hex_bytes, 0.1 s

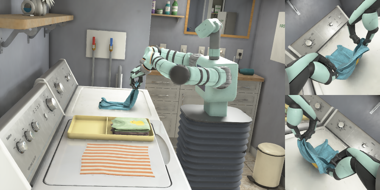R -2 406 1798, 11 98 -17, -98 8 -18, 3, tips 13 34 103, 17 49 104, 4 50 105. L 1 406 1675, 10 98 18, 99 -8 -13, 0, tips 14 -36 102, 18 -48 104, 3 -46 103. Base. Camera 529, 2 26 97, 100 -8 0

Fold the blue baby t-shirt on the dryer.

7F980F7FD800800800FFF8008008008008008008008008008087F47FD7F1802801FFF800800800800800800800800800800800800
